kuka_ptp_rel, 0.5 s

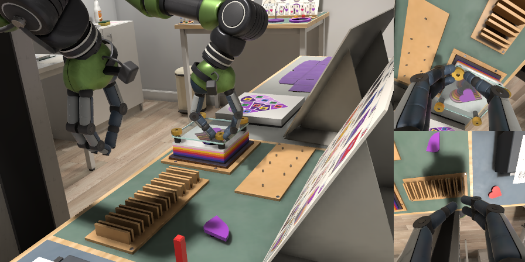R joints 5 -9 106 40 -98 91, 407 -176 171, 0 0 -100, -1 -100 0, 7, tips 0 -13 145, 12 11 146, -12 11 146. L joints -11 10 70 20 -111 32, 450 117 81, 5 0 -100, -94 -34 -5, 14, tips 0 16 144, 12 -16 146, -12 -15 146. Torso joints 827. Base. Camera 850 -637 414, -48 80 -36, 87 49 -8

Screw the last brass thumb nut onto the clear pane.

R: PTP_REL {A1 0.00, A2 0.07, A3 -0.10, A4 0.00, A5 0.00, A6 -0.01}
R: GRIP(6.7)
L: PTP_REL {A1 -8.12, A2 0.74, A3 -1.40, A4 -35.08, A5 2.13, A6 -56.63}
L: GRIP(0.1)
